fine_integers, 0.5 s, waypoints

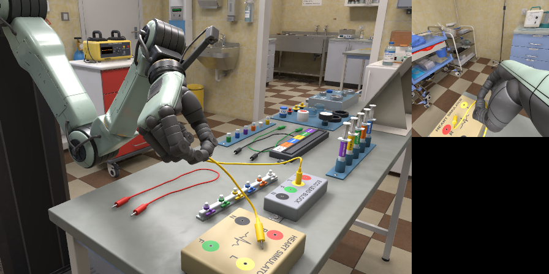R 721 26 167, 60 18 -78, 28 -96 0, 0, tips 23 45 129, 25 61 131, 8 54 76, -13 52 67. Base. Camera 1053 -318 375, -66 68 -33, 72 70 1
72091,2560,16730,-28481,-4100,-10061,0,2253,4528,12896,2515,6149,13132,829,5373,7564,-1347,5207,6689,0,0,0

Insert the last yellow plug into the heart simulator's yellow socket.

69613,1834,13296,-28425,-3810,-10313,0,2310,5193,12590,2650,5447,12692,826,5342,7595,-1345,5211,6681,-10,0,3
